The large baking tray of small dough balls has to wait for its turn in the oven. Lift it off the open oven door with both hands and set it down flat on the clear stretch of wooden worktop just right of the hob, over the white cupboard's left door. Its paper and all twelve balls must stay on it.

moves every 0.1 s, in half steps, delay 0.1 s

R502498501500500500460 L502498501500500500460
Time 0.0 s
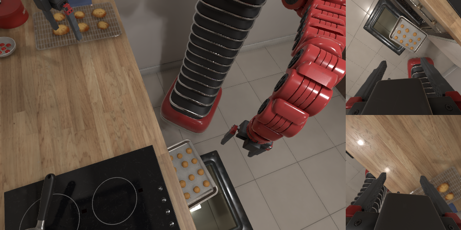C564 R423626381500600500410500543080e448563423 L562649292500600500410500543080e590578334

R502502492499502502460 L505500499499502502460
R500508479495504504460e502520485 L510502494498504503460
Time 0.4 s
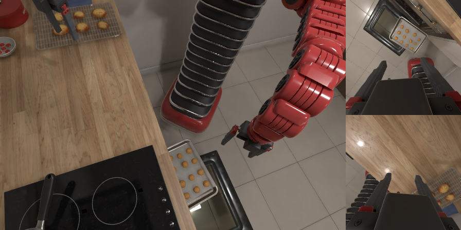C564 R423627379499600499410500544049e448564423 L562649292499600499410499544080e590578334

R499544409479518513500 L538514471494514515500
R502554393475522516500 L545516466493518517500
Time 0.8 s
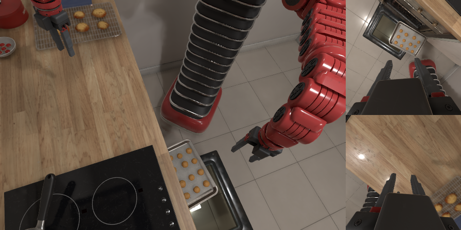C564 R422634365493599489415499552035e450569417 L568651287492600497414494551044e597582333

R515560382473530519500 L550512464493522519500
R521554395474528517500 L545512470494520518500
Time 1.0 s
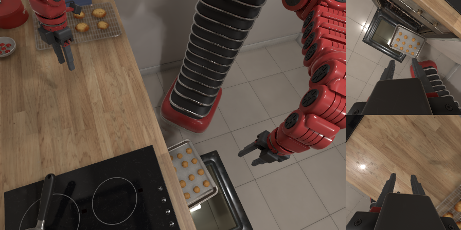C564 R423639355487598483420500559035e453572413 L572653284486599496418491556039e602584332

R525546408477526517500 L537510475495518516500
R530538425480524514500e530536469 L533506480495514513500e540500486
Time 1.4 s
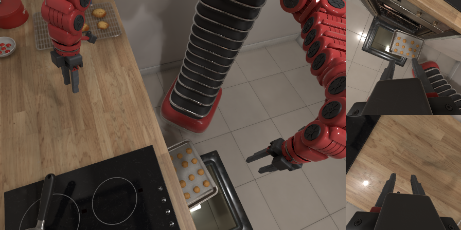C564 R427647340477594475429501570035e460577405 L578655279477597495425485564039e609589330

R542528467488520509500e624678433 L521502491496510511500e526500492
R552528474488522509500e652656424 L521502487496510511500
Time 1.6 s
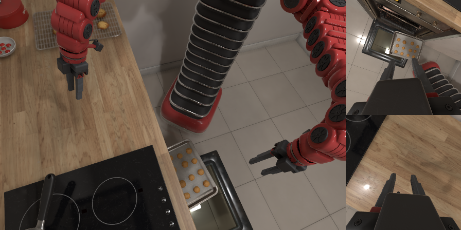C564 R431647334473592472430502571035e466590400 L580655278473596495428483567039e613589329

R575546490489532507500e688638419 L530504485494514515500
R608564505493536505500e716626421 L535508483492516518500
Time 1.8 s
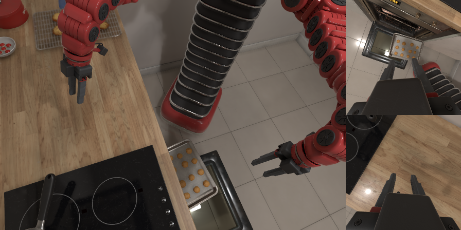C564 R433646331471591469431503573035e470594398 L581655277471596495429482569039e615588329

R634564515497532505500e728606433 L538510483489518519500
R646548524500526507500e714582445 L539508481485516519500
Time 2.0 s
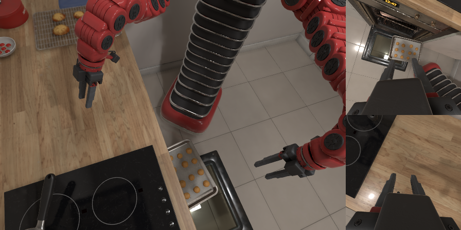C564 R444652330467589469440506580035e495608389 L585656275465593494435480573039e620591328

R643528525502518508500 L532506484483516518500
R639514523499512509500 L528504488482516520500
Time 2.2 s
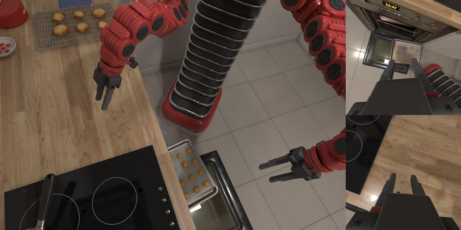C564 R453655332465589471444505582035e504611387 L587657274461592492438480576039e621593328

R636508521499510509500 L527502490480514519500e545530510
R637508519499508506500e642532510 L524502491478514518500e544526516
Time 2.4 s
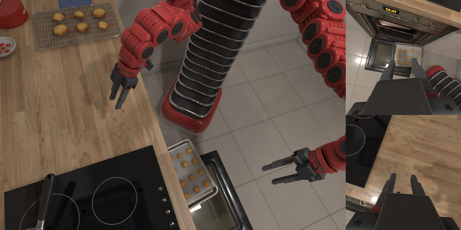C564 R466656334461588471447505584035e524615387 L590658272454588489444481580039e626598329

R640506518499508506500 L523502492477512517500e541534521
R641508516499508506500 L521502491476510514500
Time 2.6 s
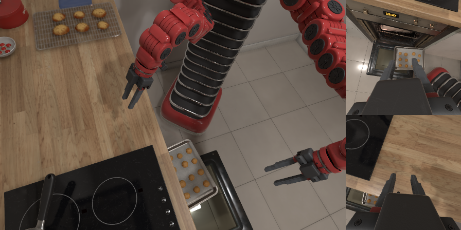C564 R474657335460587471448504585035e530615388 L592658272451586487447482583039e628599330

R640506514498508508500 L517500494474510513500
R633508514497508505500 L516500496474508513500
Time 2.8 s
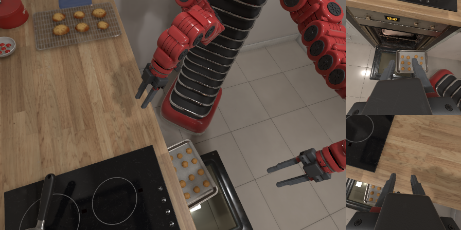C564 R486657336458586471449504586035e540618390 L593658271447583483450486585039e631602332

R624508514497508505500 L512502495475508511500
R609506512496508502500 L511500497476506509500
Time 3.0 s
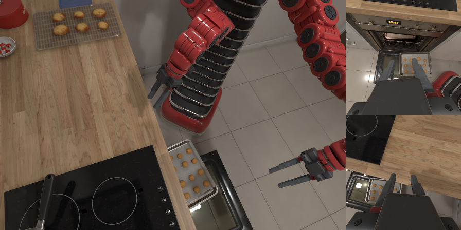C564 R499658337456585471452505587035e554620395 L595658270444579477453492588039e633609335

R591506511498506503500 L507500500483506506500
R569504508499506502500 L507498500484504504500
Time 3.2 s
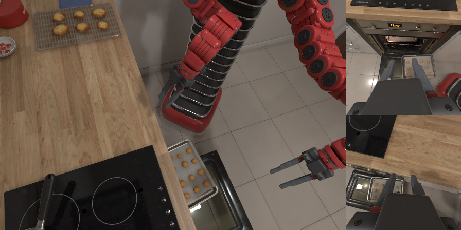C564 R507659338454584471453505588035e560621397 L596658269442577473454496589039e634612337

R551502508499504502500
R534502506 L501500503492502502500
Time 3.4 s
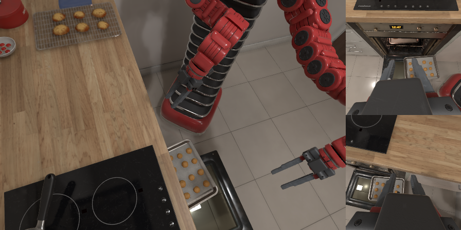C564 R512660338453584472455504589035e563621399 L596659269441575472455498589039e634614338

L499496502
R507498504498502499500 L499494502497500501500
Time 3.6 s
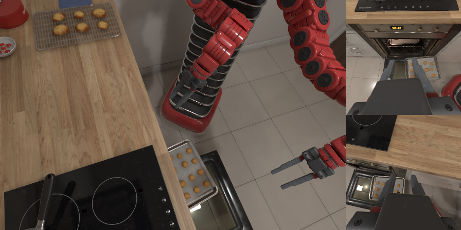C564 R513660338453584472455505589035e564622399 L596659269440575471456500590039e634615338

hold
hold
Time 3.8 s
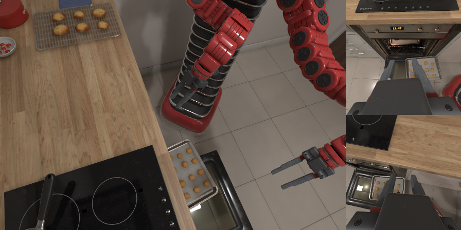C564 R514660339453584472455505589035e564622400 L596659269440574470456500590039e634615339

R499498502500500500500
hold
hold
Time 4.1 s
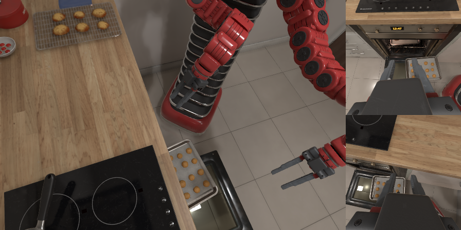C564 R514660338453584472455505589035e564622399 L596659269440574470455500590039e634615339

R498496503
L499494506
hold
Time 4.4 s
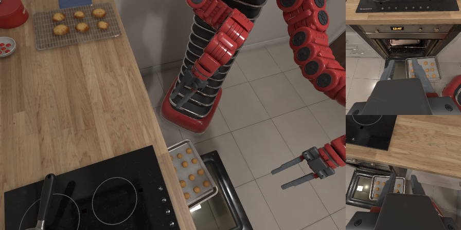C564 R514660338453584472455505589035e564622399 L596659269440574470455500590039e634615339

R500496504
hold
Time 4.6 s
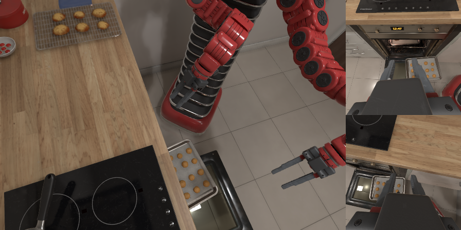C564 R514660338453584472455505589035e564622399 L596658269440574470455500589039e633616339

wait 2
R498498503
R498502503 L498502503
R498510503e498510499 L498508503e503506499
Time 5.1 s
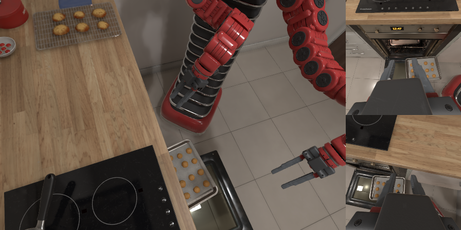C564 R514660339453584472455505589035e565622400 L596658270440574470455500590039e633616339

R499520502e498522499 L498520503e504518498
R499532502e499534497 L498530503e504530498
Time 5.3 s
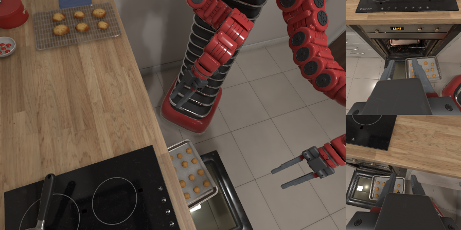C564 R514661339453584472455505589035e565623400 L596659270440574470455500590039e633617339

R499540502e499544497 L501538503e504540498
R499550502e498552499 L502548501e502548497
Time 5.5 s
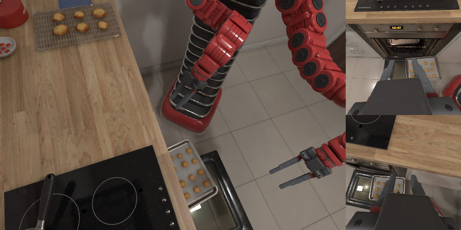C564 R514663339453584472455505589035e565626400 L596662270440574470456500590039e633620339

R500558504e497556501 L501558503e501554498
R500560504e497558501 L499558502e501556498
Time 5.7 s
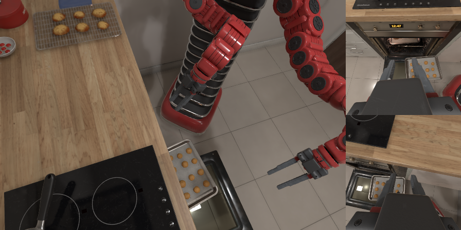C564 R514666339453584472455505589035e564628400 L596665270440574470455500590039e634622339

R500560504e498558499 L498558503e501556498
R498558503e498560499 L498556503e501556498
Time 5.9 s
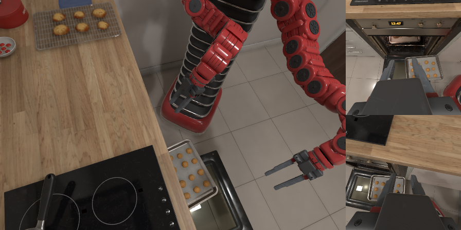C564 R514673339453584472455505589035e564635400 L596672270440574470455500590039e633629339

R499554502e498556496 L498552503e501554498
R499556502e497558498 L499554502e501556498
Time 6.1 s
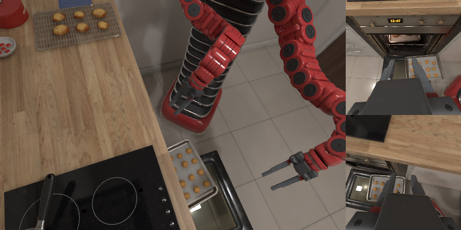C564 R514677339453584472455505589035e564640400 L596676270440574470455500590039e633634339

R500556504e499560497 L499554502e502556497
R500558504e498562499 L499556502e502558497
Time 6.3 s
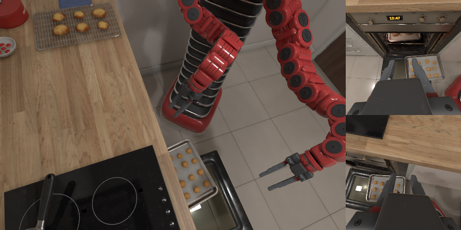C564 R514681339453584472455505589035e564642400 L596680270440574470455500590039e633636339

R500558504e499562497 L498556503e501558498
R499558502e498562496 L498558503e501558498
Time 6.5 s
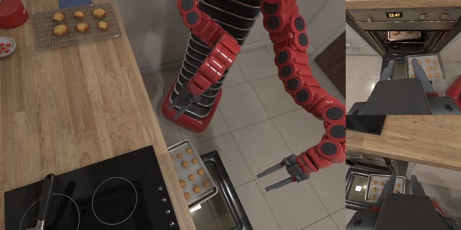C564 R514686339453584472455505589035e564647400 L596684270440574470455500590039e633641339

R499556502e498560496 L498556503e501556498
R499554502e498556496 L501554503e502554497
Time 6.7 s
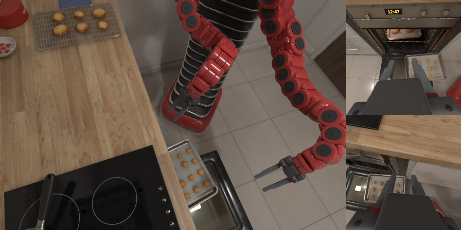C564 R514690339453584472455505589035e564651400 L596689270440574470455500590039e633646339

R499548502e498550499 L501548503e504548498
R498550503e498552499 L499550502e502550497
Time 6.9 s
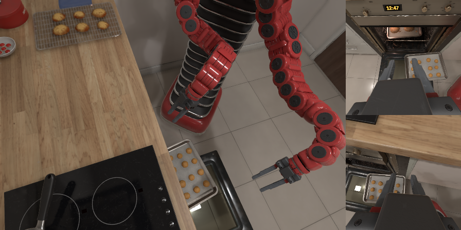C564 R514696339453584472455505589035e564658400 L596695270440574470455500590039e633652339

R498552503e498554499 L498550503e502552497
R498556503e498560499 L499554502e502556497
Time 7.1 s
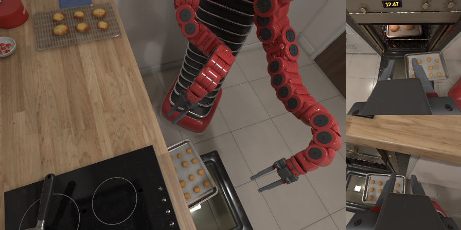C564 R514700339453584472455505589035e564662400 L596699270440574470456500590039e633656339

R499558502e499562497 L499556502e501558498
R501556503e499560497 L499554502e501556498
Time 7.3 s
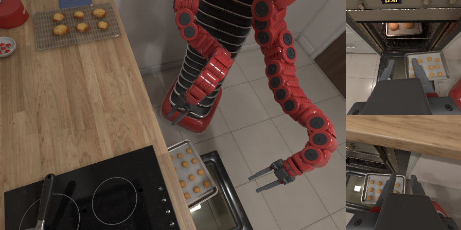C564 R514705339453584472455505589035e564667400 L596704270440574470455500590039e633661339

R501556503e498558499 L499554502e501556498
R501556503e498558499 L499554502e501556498
